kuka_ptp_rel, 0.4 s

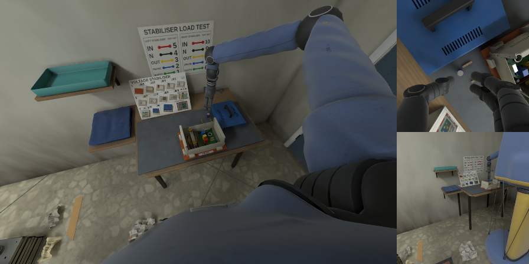R joints 100 39 -121 88 -66 13 -8, 820 -325 906, -8 4 -100, -82 56 9, 32, tips 0 -28 176, 15 27 178, -15 27 178. Torso joints 778. Base. Head -17 53. Camera 129 -29 1585, 58 -17 -80, -29 -96 0

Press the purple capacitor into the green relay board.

PTP_REL {A1 -2.68, A2 -0.59, A3 -0.49, A4 -1.79, A5 2.60, A6 -1.44, A7 0.60}
SET_torso({t1 -1.5})
